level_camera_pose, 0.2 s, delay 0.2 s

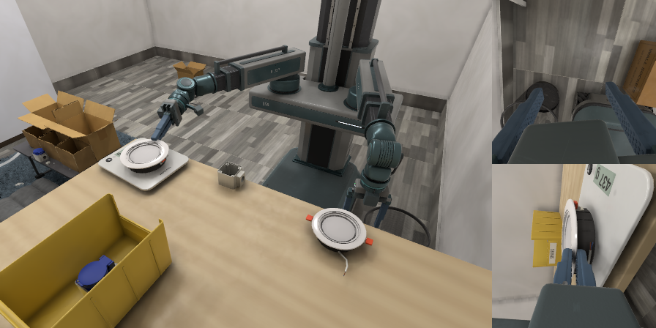R -275 467 731, -25 24 -94, 6 97 23, 5. L 325 648 565, 0 100 0, -96 0 26, 80. Camera 1262, -1 61 79, 100 1 0
R431617433475524406506597523005 L581662391500600500404500526080

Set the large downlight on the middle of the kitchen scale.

R432617435474524406505597523020
